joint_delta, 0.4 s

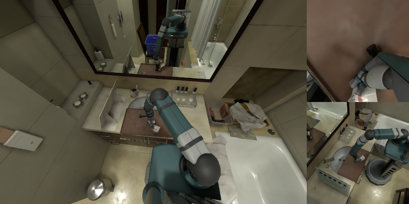R joints -36 77 83 42 17, 358 245 813, -78 -34 -53, 53 9 -84, 0, tips 12 74 112, 20 48 120, 5 42 119. Torso joints 814. Base. Head 8 55. Camera 9 180 1755, 57 8 -82, 14 -99 0

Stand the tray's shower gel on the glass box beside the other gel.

R519547436583467500t507507495i500490495m500503501 T499 B500500500 E500500
